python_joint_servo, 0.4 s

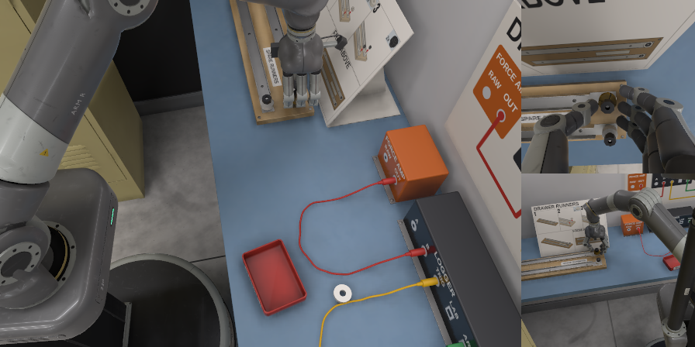R joints -49 49 -10 75 -9 65 109, 551 450 61, 0 0 -100, 0 -100 0, 33, tips 0 -29 176, 30 27 178, 0 27 178, -30 27 178. Torso joints 738. Camera 450 -239 820, -1 52 -86, 100 -6 -5
arm.servo_j([-0.847, 0.862, -0.171, 1.316, -0.150, 1.140, 1.901])
arm.gripper.move(0.033)
arm.move_thumb(0.000, -0.029, 0.176)
arm.move_index(0.030, 0.027, 0.178)
arm.move_middle(0.000, 0.027, 0.178)
arm.move_ring(-0.030, 0.027, 0.178)
torso.move(0.738)

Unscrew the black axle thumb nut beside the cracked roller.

arm.servo_j([-0.957, 0.885, -0.352, 1.316, 0.006, 1.167, 2.531])
arm.move_index(0.030, 0.026, 0.178)
arm.move_middle(0.000, 0.028, 0.178)
arm.move_ring(-0.030, 0.026, 0.178)
